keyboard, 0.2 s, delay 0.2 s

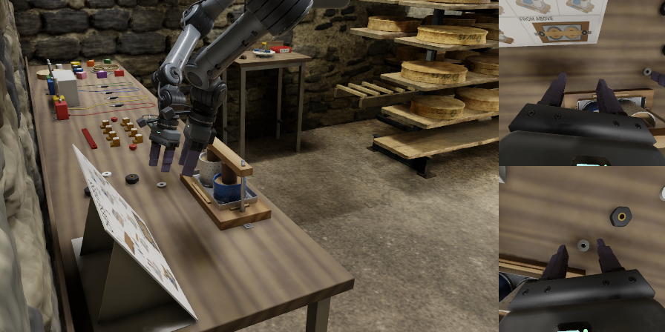R -280 577 1272, -21 95 -22, -73 0 68, 55. L -158 470 1033, -31 95 -8, -25 0 97, 57. Base. Camera 653, 1 41 91, 100 -1 0

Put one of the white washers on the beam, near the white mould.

R> f23
